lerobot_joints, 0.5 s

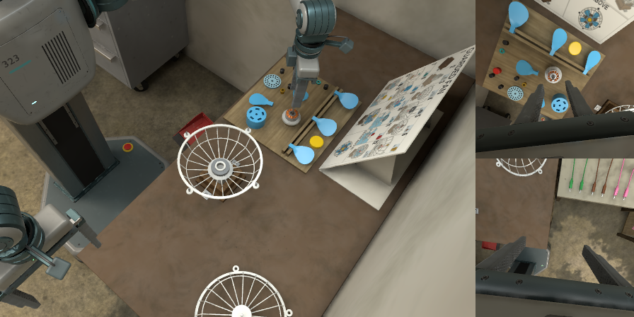R joints 104 52 -82 117 -74 103 -113, 508 -267 237, 0 0 -100, 0 -100 0, 128. L joints 95 64 -87 105 94 -96 -101, 563 419 135, 0 -1 -100, 62 -79 0, 48. Torso joints 646. Base. Camera 841 -210 952, -29 40 -87, 78 63 3
{"right_j1.pos": 103.5, "right_j2.pos": 52.1, "right_j3.pos": -81.6, "right_j4.pos": 117.1, "right_j5.pos": -73.6, "right_j6.pos": 102.9, "right_j7.pos": -112.5, "right_grip.pos": 100, "left_j1.pos": 94.5, "left_j2.pos": 64.4, "left_j3.pos": -87.5, "left_j4.pos": 104.6, "left_j5.pos": 93.8, "left_j6.pos": -95.7, "left_j7.pos": -101.3, "left_grip.pos": 38, "t1.pos": 646.0, "forward.pos": 0.0, "left.pos": 0.0, "turn_left.pos": 0.0}

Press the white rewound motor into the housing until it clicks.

{"right_j1.pos": 103.5, "right_j2.pos": 52.0, "right_j3.pos": -81.6, "right_j4.pos": 117.0, "right_j5.pos": -73.6, "right_j6.pos": 102.9, "right_j7.pos": -112.5, "right_grip.pos": 100, "left_j1.pos": 94.3, "left_j2.pos": 64.7, "left_j3.pos": -87.5, "left_j4.pos": 104.2, "left_j5.pos": 93.3, "left_j6.pos": -95.5, "left_j7.pos": -100.0, "left_grip.pos": 38, "t1.pos": 646.0, "forward.pos": 0.1, "left.pos": 0.0, "turn_left.pos": 0.0}
